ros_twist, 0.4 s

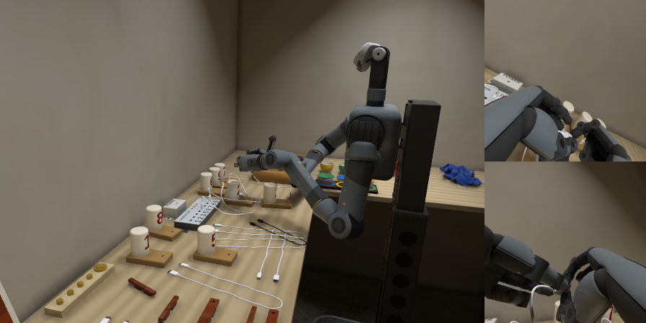R 545 -8 181, 80 37 -46, 59 -41 69, 0, tips 17 34 107, 25 56 109, 6 45 64, -14 43 56. L 536 13 196, 33 -87 -36, -92 -38 9, 22, tips 17 -28 123, 25 -67 125, 6 -67 124, -13 -40 67. Base. Camera 49 1438 607, 32 -91 -26, -94 -34 3

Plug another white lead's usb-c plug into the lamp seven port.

right_twist: {linear: {x: 0.000, y: 0.000, z: 0.000}, angular: {x: 0.00, y: 0.00, z: 0.00}}
right_gripper: {position: 0.000}
right_thumb: {thumb_x: 0.000, thumb_y: 0.000, thumb_z: 0.000}
right_index: {index_x: 0.000, index_y: 0.000, index_z: 0.000}
right_middle: {middle_x: 0.000, middle_y: 0.000, middle_z: 0.000}
right_ring: {ring_x: 0.000, ring_y: 0.000, ring_z: 0.000}
left_twist: {linear: {x: 0.000, y: -0.001, z: 0.001}, angular: {x: -0.01, y: 0.02, z: 0.01}}
left_gripper: {position: 0.005}
left_thumb: {thumb_x: 0.000, thumb_y: -0.013, thumb_z: 0.001}
left_index: {index_x: -0.003, index_y: 0.020, index_z: 0.000}
left_middle: {middle_x: 0.000, middle_y: 0.013, middle_z: 0.000}
left_ring: {ring_x: 0.000, ring_y: 0.000, ring_z: 0.000}
cmd_vel: {linear: {x: 0.000, y: 0.000}, angular: {z: 0.000}}
